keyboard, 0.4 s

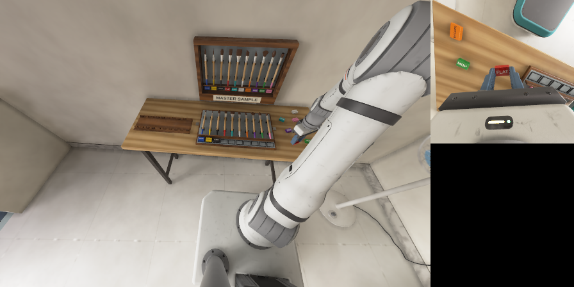R 412 596 416, 0 100 0, -92 0 -39, 31. Base. Camera 655, 0 83 56, 100 0 0

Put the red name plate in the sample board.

> a86 r8 w8 q36 x30
